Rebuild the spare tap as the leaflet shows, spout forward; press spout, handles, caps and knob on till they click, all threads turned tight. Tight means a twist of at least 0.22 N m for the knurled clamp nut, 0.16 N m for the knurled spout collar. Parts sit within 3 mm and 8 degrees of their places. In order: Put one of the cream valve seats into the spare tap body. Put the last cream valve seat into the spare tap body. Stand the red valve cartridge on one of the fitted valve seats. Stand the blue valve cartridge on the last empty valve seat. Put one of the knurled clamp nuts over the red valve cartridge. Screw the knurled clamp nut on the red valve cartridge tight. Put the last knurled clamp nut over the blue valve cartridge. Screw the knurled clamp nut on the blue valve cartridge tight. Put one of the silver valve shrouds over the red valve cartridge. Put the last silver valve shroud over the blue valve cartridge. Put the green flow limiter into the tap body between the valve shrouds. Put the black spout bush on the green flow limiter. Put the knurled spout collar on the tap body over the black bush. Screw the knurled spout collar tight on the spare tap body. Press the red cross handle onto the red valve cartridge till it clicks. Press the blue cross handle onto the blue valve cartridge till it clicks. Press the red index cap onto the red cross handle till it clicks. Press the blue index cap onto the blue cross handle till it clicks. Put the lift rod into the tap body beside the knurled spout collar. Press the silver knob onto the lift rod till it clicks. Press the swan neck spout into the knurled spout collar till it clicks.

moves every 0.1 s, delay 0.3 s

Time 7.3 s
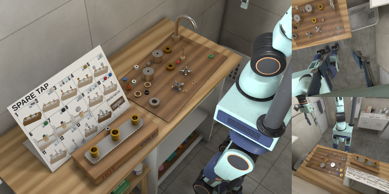C550 R595690530499600501562500578068e625600448

R454529501502501502500
R455528502501502502500
R455528501501502503500
R453529502502501503500
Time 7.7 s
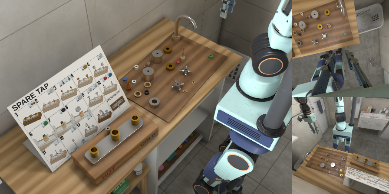C550 R576703530498600502564500577034e611596454

R455529502502501502500
R456529502502502502500
R455529502
R454528502502501503500
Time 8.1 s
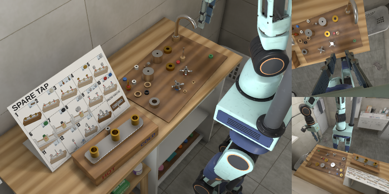C550 R556716530496600504566500575034e580596457

R453529501502501503500
R454528501502501502500
R454529501501501502500
R454529501501502503500
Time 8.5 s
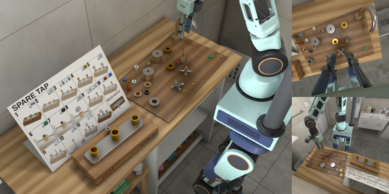C550 R539727531495600505567500574034e559603460

R454528501502502503500
R454528501e468526503
R454529501501500502500e469528503
R453530501501501502500
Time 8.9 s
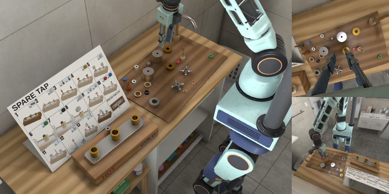C550 R517742531493599507570500572034e544612463

R456529501
R460529501501500502500
R469529501
R480526501
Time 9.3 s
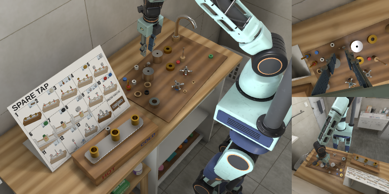C550 R497755532492599509571500571034e530625465

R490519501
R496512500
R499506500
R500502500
